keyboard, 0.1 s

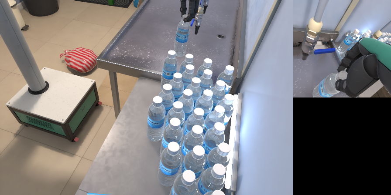R 193 480 949, 0 100 0, 44 0 -90, 20, tips 22 37 153, 30 77 154, 5 78 154. Camera 724, 1 74 67, 100 -2 0

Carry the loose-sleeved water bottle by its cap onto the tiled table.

> r4 x15
